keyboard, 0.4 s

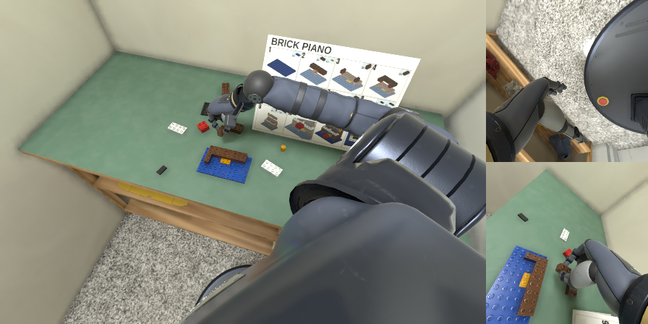R -65 541 459, -1 100 2, -88 -2 47, 3, tips 16 35 124, 17 60 125, 6 45 63, -10 43 56, -22 42 51. L -184 975 -268, 65 66 -38, 69 -72 -8, 96, tips 15 12 123, 21 -106 124, 4 -106 125, -13 -107 122, -28 -104 102. Base. Head -43 58. Camera 1435, 0 85 53, 100 0 0

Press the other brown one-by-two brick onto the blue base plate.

R> d45 f17 s72 q5 j1 x3
